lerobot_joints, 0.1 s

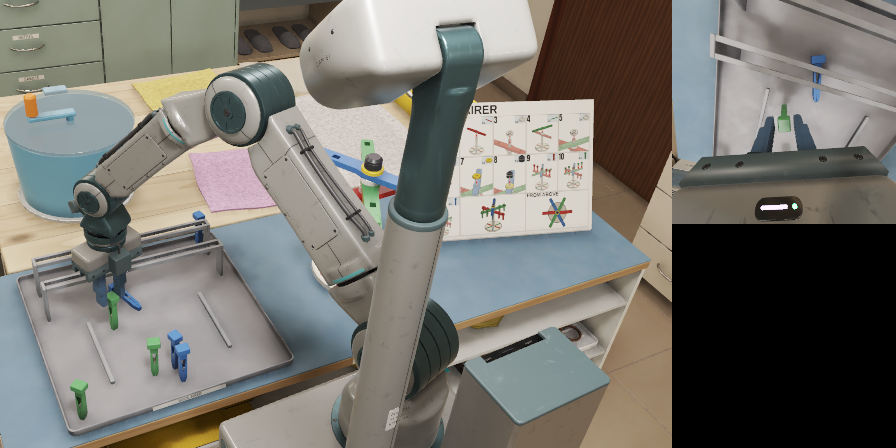R joints -18 47 13 94 -14 41 18, 557 249 909, 0 0 -100, 33 -95 0, 27. Torso joints 588. Base. Camera -497 534 1901, 65 -46 -60, -51 -85 10
{"j1.pos": -17.6, "j2.pos": 46.8, "j3.pos": 12.8, "j4.pos": 93.6, "j5.pos": -13.9, "j6.pos": 40.9, "j7.pos": 17.9, "grip.pos": 24, "t1.pos": 588.1, "forward.pos": 0.0, "left.pos": 0.0, "turn_left.pos": 0.0}

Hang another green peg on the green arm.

{"j1.pos": -17.7, "j2.pos": 46.9, "j3.pos": 12.8, "j4.pos": 93.6, "j5.pos": -13.9, "j6.pos": 40.9, "j7.pos": 17.9, "grip.pos": 0, "t1.pos": 588.1, "forward.pos": 0.0, "left.pos": 0.0, "turn_left.pos": 0.0}
